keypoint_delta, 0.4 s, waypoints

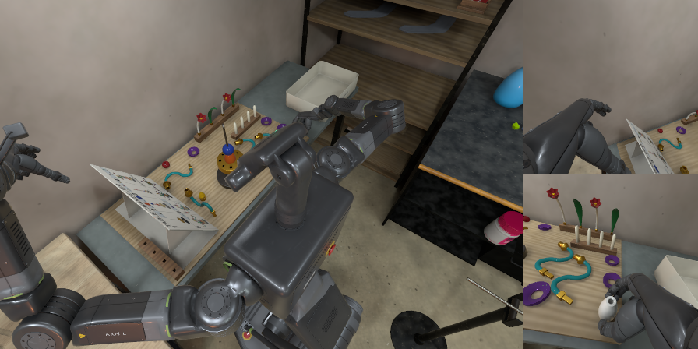R 134 972 963, -32 91 -27, -65 0 76, 37, tips 15 20 124, 24 72 126, 6 72 125, -10 40 66, -21 39 60. L -518 490 404, 15 88 45, 80 16 -58, 96, tips 15 12 123, 23 -106 124, 6 -106 125, -10 -40 66, -22 -39 60. Base. Camera 1876, -4 80 59, 100 4 0

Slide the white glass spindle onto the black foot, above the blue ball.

R500500500486499516515500482t500507500i500491500m500492500r500500500l500500499 L500499500500501499500503499t500500500i500500500r500500500l500500500 B500499500
